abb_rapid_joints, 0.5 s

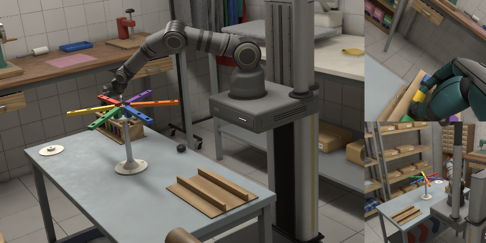R joints 32 64 -29 71 20 11 38, 439 -499 89, 26 -5 -97, 1 -100 5, 8, tips 13 25 104, 13 54 105, 5 37 61. Torso joints 580. Base. Camera 1199 1418 775, -48 -81 -35, -84 54 -9
MoveAbsJ [32.4,64.4,-29.2,71.2,20.4,10.9,37.9], vmax, fine, tool0;
g_MoveTo 7.6;
Set_thumb [13.1,24.9,104.3];
Set_index [12.9,53.7,105.1];
Set_middle [5.3,36.5,61.2];
Set_torso [579.7];
Set_base [0.0,0.0,0.0];

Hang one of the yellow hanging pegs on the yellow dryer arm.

MoveAbsJ [30.2,54.5,-32.1,73.8,18.7,18.2,36.9], vmax, fine, tool0;
g_MoveTo 0.0;
Set_thumb [13.7,30.3,103.0];
Set_index [13.7,49.4,103.9];
Set_middle [5.4,36.6,55.4];
Set_base [0.2,-0.2,0.0];
